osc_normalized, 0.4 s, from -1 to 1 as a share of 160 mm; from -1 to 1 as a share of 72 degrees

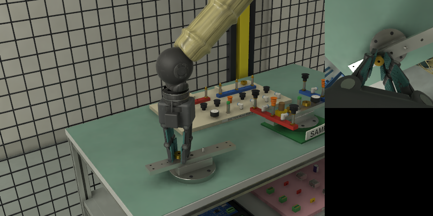R 755 229 68, 0 0 -100, -96 -27 0, 21. Base. Camera 298 936 570, 53 -75 -41, -83 -55 -7

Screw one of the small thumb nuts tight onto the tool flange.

[0.000, 0.000, 0.000, -0.003, -0.002, -0.114, 0.36, 0.000, 0.000, 0.000]
